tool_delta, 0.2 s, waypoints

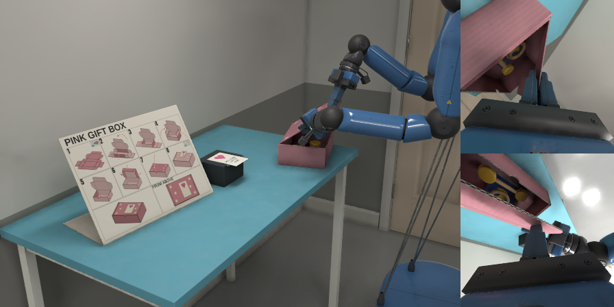R 346 487 1750, -42 87 -27, 55 0 -84, 0. L 248 565 1735, -26 42 87, -56 -80 22, 9. Base. Camera 697, -1 35 94, 100 2 0

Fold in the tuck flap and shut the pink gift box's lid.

R520509519499500500501 L500501501500500499491 B500500500
